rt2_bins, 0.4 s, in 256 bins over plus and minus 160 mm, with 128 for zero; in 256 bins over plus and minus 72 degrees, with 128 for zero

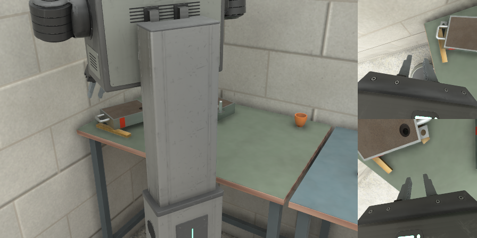R 401 -129 133, -1 0 -100, 7 -100 0, 30. L 378 112 219, 35 27 -90, 7 -96 -26, 30. Base. Camera -936 398 732, 81 -39 -43, -44 -90 -2

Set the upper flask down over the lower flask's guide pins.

0 128 128 128 128 128 128 185 128 127 128 128 128 127 186 128 128 132
